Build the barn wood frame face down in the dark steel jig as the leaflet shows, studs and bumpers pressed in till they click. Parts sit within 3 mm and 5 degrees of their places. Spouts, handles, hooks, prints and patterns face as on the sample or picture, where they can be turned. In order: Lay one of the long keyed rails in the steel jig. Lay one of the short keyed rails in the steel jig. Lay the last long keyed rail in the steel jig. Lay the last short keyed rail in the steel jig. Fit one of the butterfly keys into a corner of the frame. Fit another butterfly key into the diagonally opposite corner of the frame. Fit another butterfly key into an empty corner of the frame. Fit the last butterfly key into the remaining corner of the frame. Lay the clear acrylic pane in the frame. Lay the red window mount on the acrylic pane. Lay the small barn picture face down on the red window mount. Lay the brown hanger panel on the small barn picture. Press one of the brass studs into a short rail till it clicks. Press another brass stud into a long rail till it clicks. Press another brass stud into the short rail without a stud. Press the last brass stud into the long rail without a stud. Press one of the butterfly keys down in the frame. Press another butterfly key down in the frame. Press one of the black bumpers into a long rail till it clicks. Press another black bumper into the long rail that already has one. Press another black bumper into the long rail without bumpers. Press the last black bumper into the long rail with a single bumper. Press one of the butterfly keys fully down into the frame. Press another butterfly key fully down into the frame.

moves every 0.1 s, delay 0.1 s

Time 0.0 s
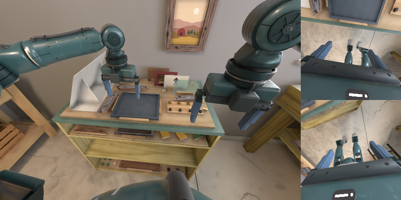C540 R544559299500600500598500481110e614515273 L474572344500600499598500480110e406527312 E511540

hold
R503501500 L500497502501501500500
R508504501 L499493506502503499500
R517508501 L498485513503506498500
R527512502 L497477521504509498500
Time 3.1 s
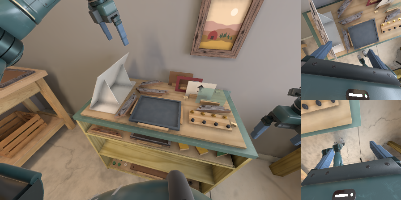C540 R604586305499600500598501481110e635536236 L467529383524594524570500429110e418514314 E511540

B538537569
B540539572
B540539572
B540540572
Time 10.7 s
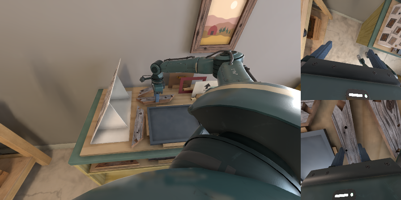C542 R509619389498600500484500599042e569543346 L356529287493594533598500519110e385513208 E455542

R519485480499502500500
R527492472499503500500
R530496468500503500500
R530498468500503500500
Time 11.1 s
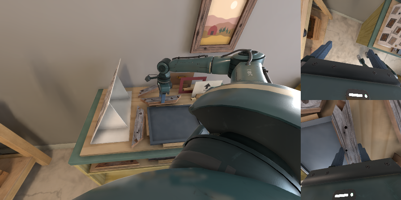C542 R518614379498600500488500599041e579541341 L356529287493594533598500519110e385513208 E455542

R526499472499503500500
R520500478499502500500
R514500485
R509500491500501500500
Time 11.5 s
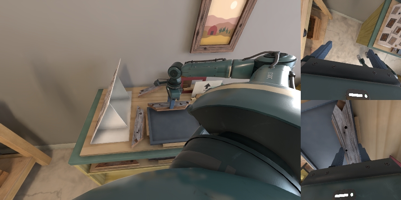C542 R529614368498600500491500600041e592539331 L356529287493594533598500519110e385513208 E455542

hold
hold
hold
R500499500
hold
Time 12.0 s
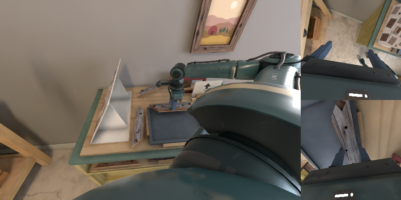C542 R530614366498600500492500600041e594539329 L356529287493594533598500519110e385513208 E455542

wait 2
R500501501500500499500
R501503502500500498500
R501506501
R501507500500500499500
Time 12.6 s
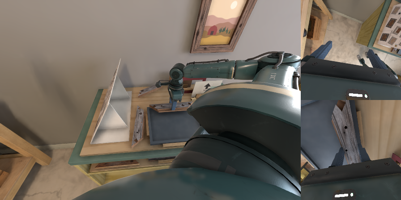C542 R531615367500600500492500600041e593539329 L356529287493594533598500519110e385513208 E455542

R500507500500500499500
R499506500
R498504500
R498503500
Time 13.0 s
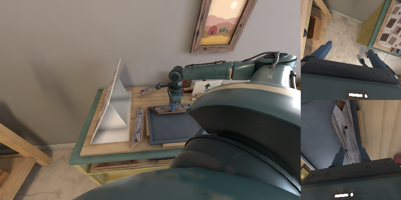C542 R530618367501600499492501600041e592539330 L356529287493594533598500519110e385513208 E455542

R499503500
R500503500500500501500
R500504500500500502500
R501504501500500502500
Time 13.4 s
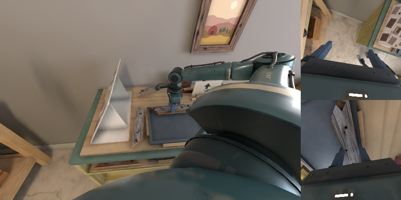C542 R530620367500600499492500600041e592540331 L356529287493594533598500519110e385513208 E455542

hold
hold
hold
R500500500500500500511
hold
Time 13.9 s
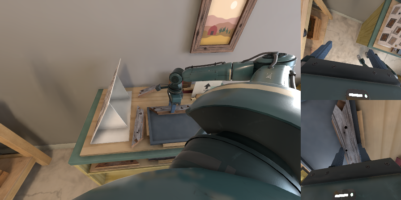C542 R530620367498600500492500600042e592540331 L356529287493594533598500519110e385513208 E455542

hold
hold
hold
hold
R500495500
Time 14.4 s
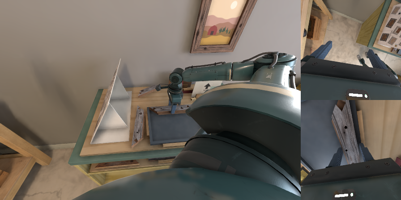C542 R530620367498600500492500600053e592540331 L356529287493594533598500519110e385513208 E455542

R499490501
R494485508500497500500
R488484517500494500500
R481489528499491500500
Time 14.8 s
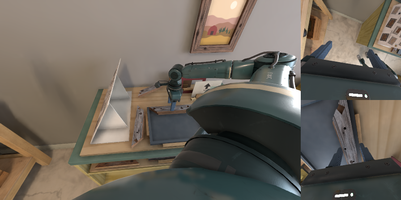C542 R528615370498600500489500599053e592539331 L356529287493594533598500519110e385513208 E455542

R475495537500489500500
R472499541500488500500
R471501542500487500500e460502526
R472502541501487500500
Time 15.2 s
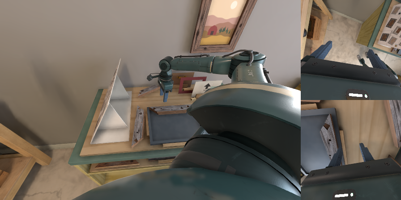C542 R517613385498600498472501596053e580542340 L356529287493594533598500519110e385513208 E455542

R472501542501487500500
R473502541500487500500
R473502540501487500500
R476502536501489500500
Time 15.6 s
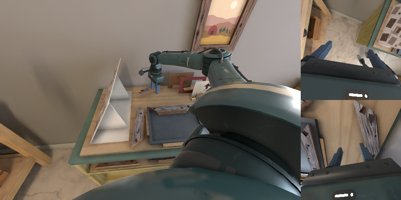C542 R505613404498600498454501589053e560543350 L356529287493594533598500519110e385513208 E455542

R480502530501491500500
R487502520501493500500
R492501512501496500500
R497501506
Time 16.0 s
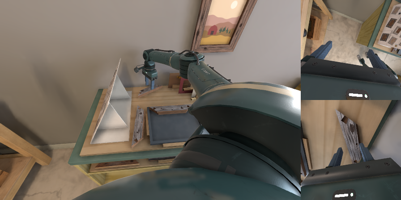C542 R497614415498600499443500582053e539546352 L356529287493594533598500519110e385513208 E455542

R499501502
hold
hold
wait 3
R500503500
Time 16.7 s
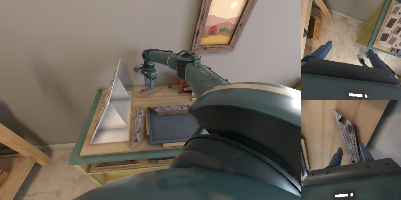C542 R496614416498600499442499582053e537547352 L356529287493594533598500519110e385513208 E455542

R501507500
R500512500
R500515500
R500513500
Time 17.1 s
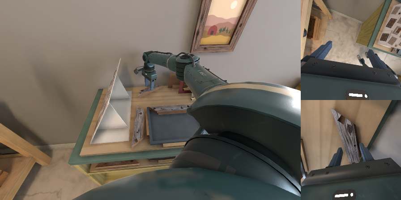C542 R497618416498600499443499582053e536548352 L356529287493594533598500519110e385513208 E455542

R500509500
R500505500
hold
hold
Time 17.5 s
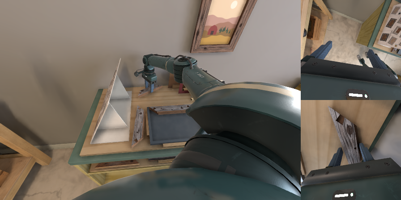C542 R497621416498600499443499582053e534551352 L356529287493594533598500519110e385513208 E455542

R500500500500500500479
hold
hold
hold
hold
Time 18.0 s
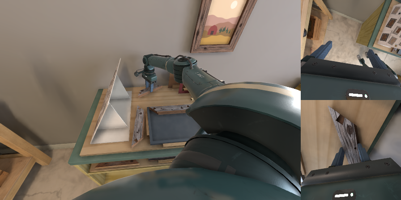C542 R497621416498600499443499582042e534551352 L356529287493594533598500519110e385513208 E455542

hold
R500494500
R500488499
R500479495500504500500e513485503
R501474489500510500500
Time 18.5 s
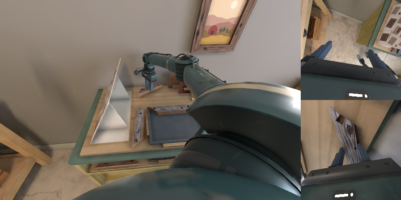C542 R497618415498600499443499582041e536549352 L356529287493594533598500519110e385513208 E455542

R503479478500519500500
R505488468500526500500
R504494464499530500500
R504497463499531500500
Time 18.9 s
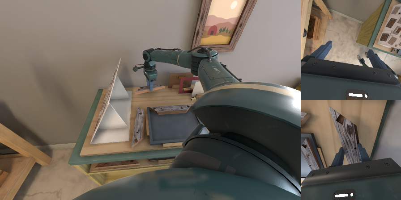C542 R498610404498600500471499596041e549543352 L356529287493594533598500519110e385513208 E455542

R504498464500530500500
R504499463500530500500
R503500463499530501500e522496493
R503500463499530501500e520495493
